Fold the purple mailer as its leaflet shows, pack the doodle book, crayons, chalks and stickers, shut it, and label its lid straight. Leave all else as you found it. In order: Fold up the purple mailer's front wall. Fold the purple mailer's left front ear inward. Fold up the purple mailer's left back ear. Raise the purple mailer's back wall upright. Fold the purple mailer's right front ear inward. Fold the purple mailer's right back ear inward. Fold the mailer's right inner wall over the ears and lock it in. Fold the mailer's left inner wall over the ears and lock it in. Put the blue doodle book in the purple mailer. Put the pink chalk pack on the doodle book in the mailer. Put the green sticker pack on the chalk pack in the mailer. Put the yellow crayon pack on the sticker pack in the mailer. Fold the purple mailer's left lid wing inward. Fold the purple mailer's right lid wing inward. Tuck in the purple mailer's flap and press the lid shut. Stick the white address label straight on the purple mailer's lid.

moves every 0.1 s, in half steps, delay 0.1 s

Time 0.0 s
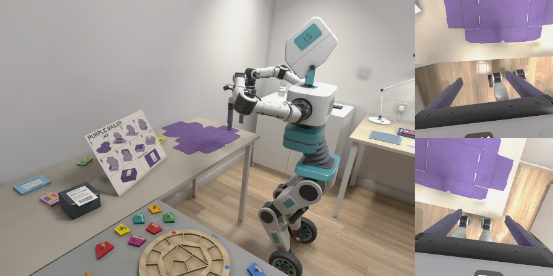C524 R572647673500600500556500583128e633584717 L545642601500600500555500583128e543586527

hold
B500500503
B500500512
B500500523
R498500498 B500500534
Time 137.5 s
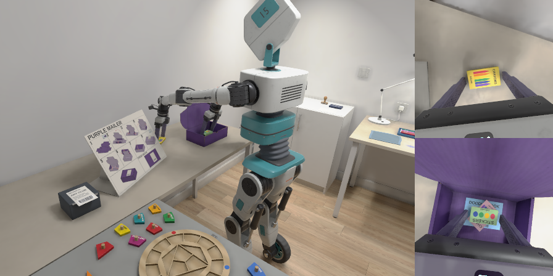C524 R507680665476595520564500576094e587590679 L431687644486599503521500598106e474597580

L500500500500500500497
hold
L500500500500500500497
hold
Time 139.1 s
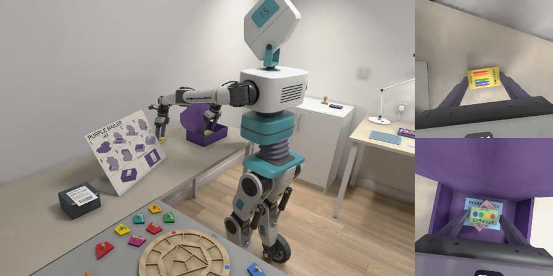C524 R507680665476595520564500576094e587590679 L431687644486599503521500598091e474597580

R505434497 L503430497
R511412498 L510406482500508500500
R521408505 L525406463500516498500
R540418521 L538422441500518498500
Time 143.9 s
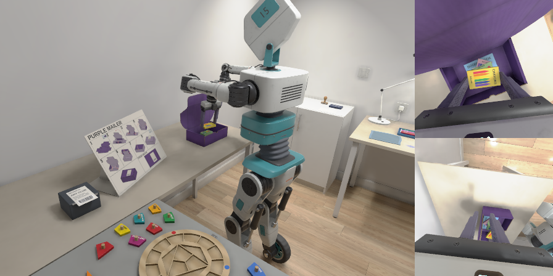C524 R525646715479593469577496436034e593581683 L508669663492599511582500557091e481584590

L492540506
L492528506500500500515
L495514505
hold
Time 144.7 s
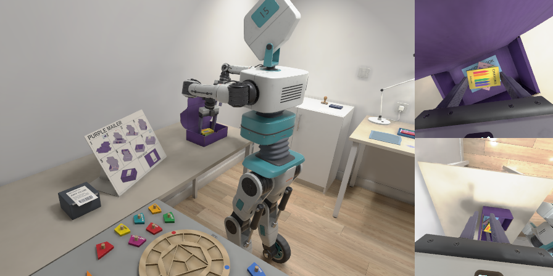C524 R525646715479593469577496436034e593581683 L506677665492599511583500557106e482588591

hold
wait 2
L503462497
L502422490500496498500
L487408466502484492500
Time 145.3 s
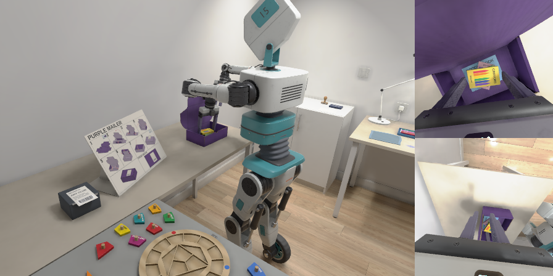C524 R525646715479593469577496436034e593581683 L506674664492599511582500557106e482586591

L473418440503470486460
L455444418504456480460e430468400
L445472401506446475460
L440486394506444473460
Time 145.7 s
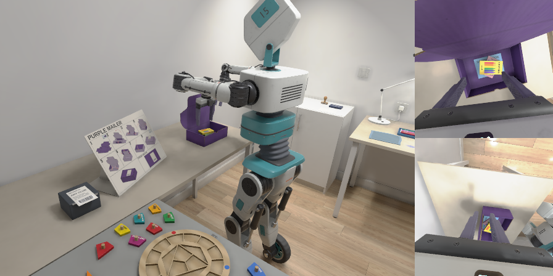C524 R525647715479593469577496436034e593581683 L499656650500599515564489576085e466577569

L438490394506444473460
L438490394506444473460
L434488401506444473460
L419482434506444475500e504504382
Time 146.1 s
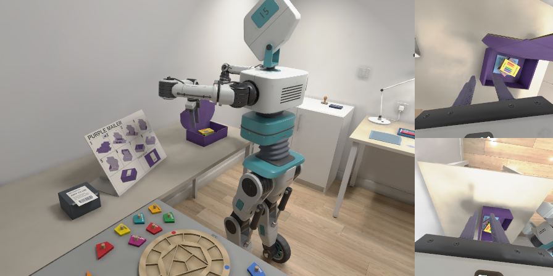C524 R525646715479593469577496436034e593581683 L485653626513596524522474594028e458580534

L401476475506444475500e504498427
L396476517506444475500e501500478
R500502502 L398476551506444475500e498504518
L410474570506444475500e494502544
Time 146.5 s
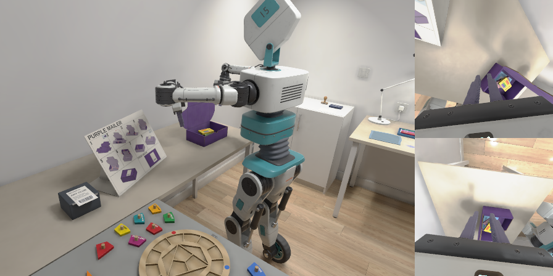C524 R525646715479593469577496436034e593581683 L463648624519591536475469592020e459580527

L427476578508444475500e495500550
L458482579509444477500
L486490571507448479500
L498496543505468487500
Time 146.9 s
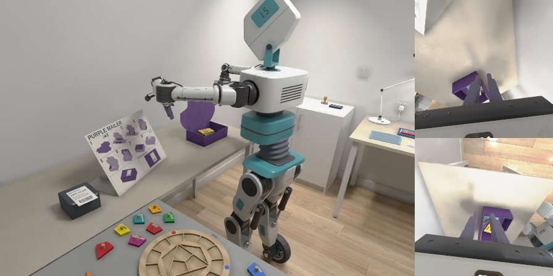C524 R525646715479593469577496436034e593581683 L451643640518585549433474570020e458580536

hold
hold
hold
hold
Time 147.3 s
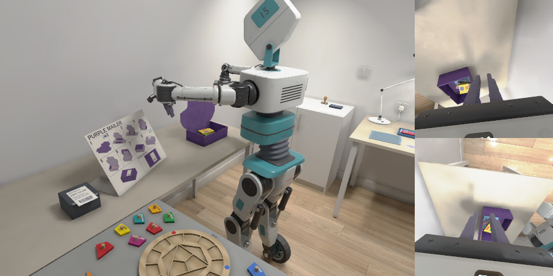C524 R525646715479593469577496436034e593581683 L450643644517584552426476563020e458580537

hold
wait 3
R478500470498502500500 L508502508
R456500441498502500496 L516502518
R443500427 L521502523
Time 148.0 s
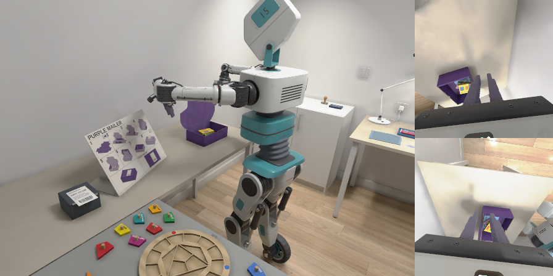C524 R522646710479593469576495435034e594581684 L452643645517584552426476563020e458581538

R439500427502500500490 L520500521
R448500429506500508500 L515498516
R465500439511500515490 L514498509
R488498460511500515500 L531498491
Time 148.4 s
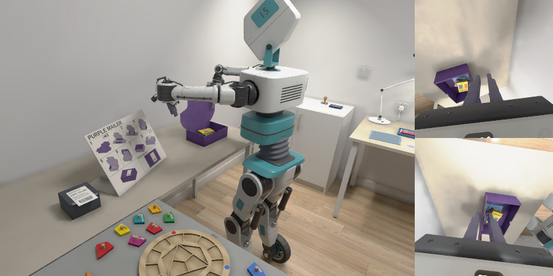C524 R511647696477593471576498435024e594581684 L455643649517584552426476563020e458580541

R503498478509500514500 L543498473
L528498476
R502502498502500502500 L510500490
R500502500
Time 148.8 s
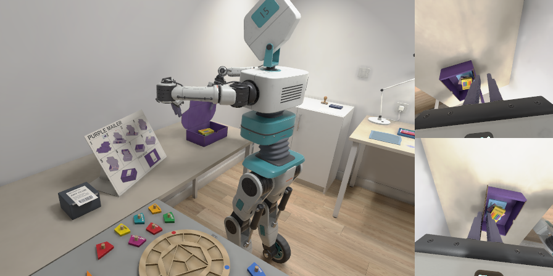C524 R510646690468592478576511436014e604580688 L462643645516584552426475563020e458580536

R502502500500500500486 L500502500
hold
R500500500
hold
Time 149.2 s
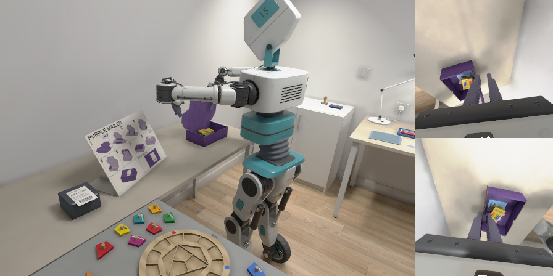C524 R510646690468592478576511436013e604580688 L462643645517584552426476563020e458580536

hold
hold
L502500498500500500510
L508502494501500496500
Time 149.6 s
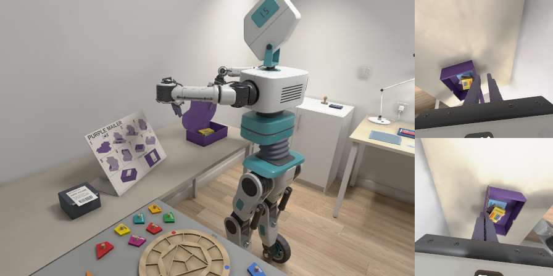C524 R510646690469592478576510435002e604580688 L462643645517584552427476563020e458580536

L515502487503500495524
L523504487505502489500
L529506490505504485517
L533506497508504483500
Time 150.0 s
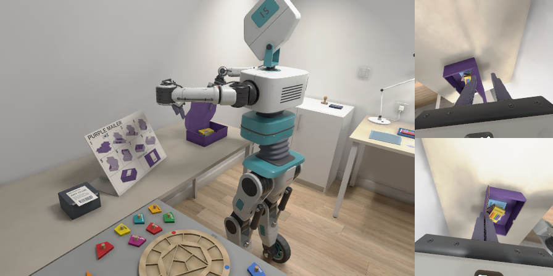C524 R510646690468592478577511437003e604580688 L467643643524580554425479563055e458582532

L536508504508504481503
L536506514508504481500
L536504523508504483494
L539504525508504481500e500514516
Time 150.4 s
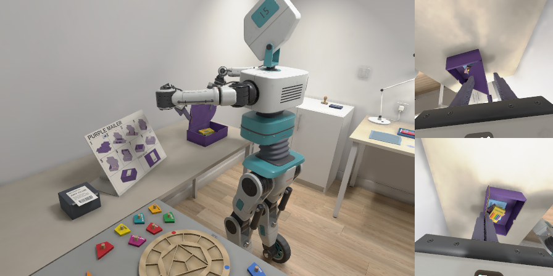C524 R510646691469592478576510436002e604580688 L475645645536573558425486565058e459586532

L539504527510502482484
L532502530512500484500
L523500532513500487487
L519502533515502489500
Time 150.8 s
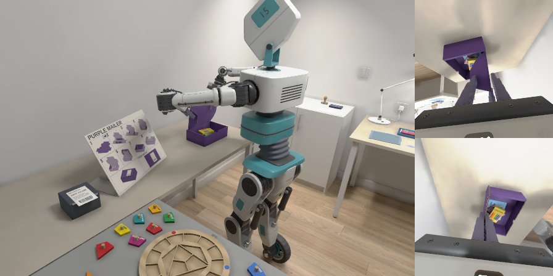C524 R510646691469592478576510436002e604580688 L481646650545564562424490565033e459589534

L517500533515502489490
L511500531512502491500
L510500527508502492494
L503498521
